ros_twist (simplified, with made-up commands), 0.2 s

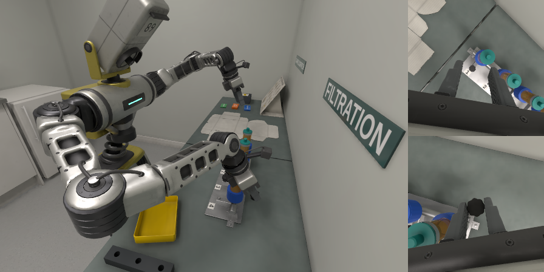R 547 -70 174, 44 25 -86, 49 -87 0, 26. L 426 334 329, 36 21 -91, 50 -86 0, 41. Base. Camera 534 -532 594, -27 84 -46, 95 31 1

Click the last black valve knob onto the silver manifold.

right_twist: {linear: {x: -0.149, y: 0.058, z: 0.210}, angular: {x: -0.01, y: 0.02, z: -0.17}}
right_gripper: {position: 0.012}
left_twist: {linear: {x: 0.000, y: 0.000, z: 0.000}, angular: {x: 0.00, y: 0.00, z: 0.00}}
left_gripper: {position: 0.041}
cmd_vel: {linear: {x: 0.000, y: 0.000}, angular: {z: 0.00}}
